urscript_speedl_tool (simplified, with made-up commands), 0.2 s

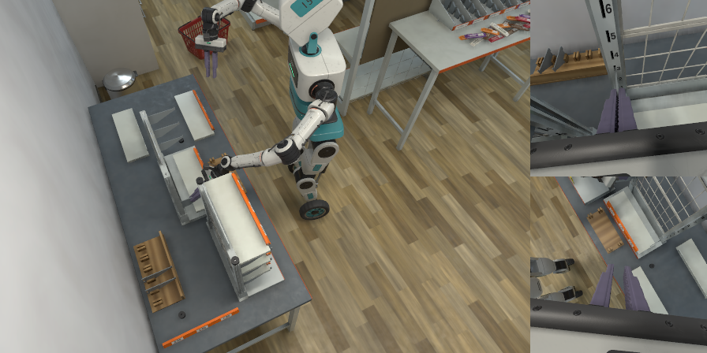R -258 1212 1343, -7 94 -34, -97 1 23, 20. L -352 1547 878, -70 64 -33, -42 0 91, 2. Base. Camera 1709, -1 84 54, 100 1 0

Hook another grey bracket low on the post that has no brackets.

right: speedl(in_tool([0.000, 0.000, 0.000, 0.00, 0.00, 0.00]), a=5)
right: rq_move(216)
left: speedl(in_tool([0.001, 0.000, 0.002, 0.00, 0.00, 0.00]), a=5)
left: rq_move(218)
set_base([0.000, 0.000, 0.00])
